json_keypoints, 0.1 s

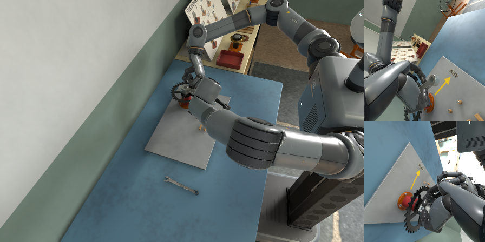R 578 -163 942, 54 44 -71, -78 59 -23, 0, tips 17 34 109, 25 55 110, 6 44 75, -13 40 66. L 488 -105 940, 32 -14 -94, 19 98 -8, 4, tips 17 -32 108, 25 -59 109, 6 -45 63, -14 -43 56. Camera 403 590 1682, 16 -59 -79, -97 -23 -3
{"right": {"points": [512.4, -216.1, 1027.6, 585.3, -169.0, 944.1, 569.8, -157.3, 939.5], "thumb": [16.7, 34.0, 108.7], "index": [24.7, 55.2, 109.6], "middle": [5.6, 43.9, 74.8], "ring": [-13.1, 40.5, 66.4]}, "left": {"points": [450.0, -88.7, 1052.7, 490.6, -93.7, 939.2, 486.0, -117.1, 941.1], "thumb": [17.5, -31.6, 107.5], "index": [25.0, -58.8, 109.1], "middle": [5.6, -45.2, 63.0], "ring": [-13.6, -43.0, 56.0]}}

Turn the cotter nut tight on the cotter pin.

{"right": {"points": [515.9, -216.3, 1027.4, 587.3, -169.1, 942.6, 571.7, -157.4, 938.4], "thumb": [18.7, 41.0, 104.7], "index": [24.7, 49.2, 105.6], "middle": [5.6, 43.9, 71.8], "ring": [-13.1, 40.5, 63.3]}, "left": {"points": [451.0, -88.0, 1050.8, 491.2, -94.7, 937.5, 487.4, -114.2, 939.0], "thumb": [20.0, -41.4, 104.0], "index": [24.0, -47.6, 102.8], "middle": [5.6, -45.2, 62.9], "ring": [-13.5, -43.1, 56.0]}}
